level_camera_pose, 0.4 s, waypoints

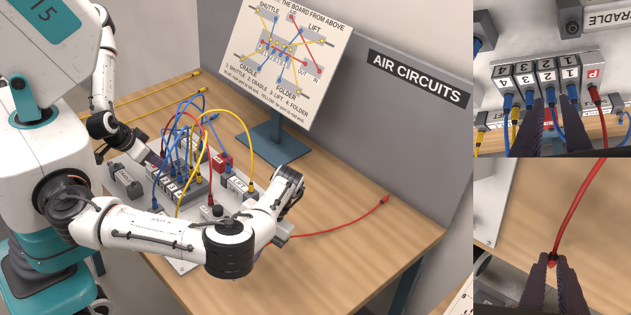R 13 945 715, -39 89 -25, 82 21 -54, 14. L -211 894 1044, 46 81 37, -63 0 78, 23. Base. Camera 1000, 0 64 77, 100 0 0
R503736429461589475582521446014 L447724511546581537437500578023 B500500500

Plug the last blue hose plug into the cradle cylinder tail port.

R503732437468595497591530470000 L431707516523595520440498580023
